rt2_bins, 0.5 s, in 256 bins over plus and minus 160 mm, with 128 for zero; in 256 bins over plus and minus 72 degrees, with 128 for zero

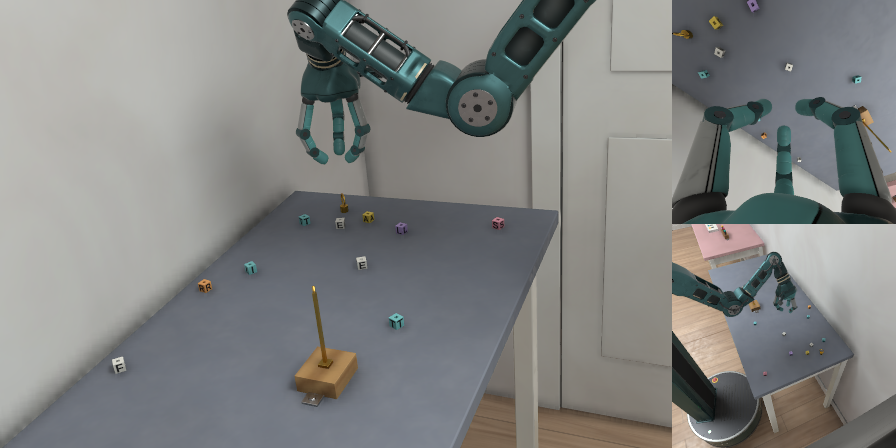R 513 127 211, -1 5 -100, -59 81 5, 34, tips 0 -26 153, 21 12 152, -21 12 152. Camera -310 957 644, 64 -63 -43, -73 -67 -12

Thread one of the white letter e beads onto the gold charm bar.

0 107 136 133 123 127 144 197 128 128 128 128 128 128 128 128 128
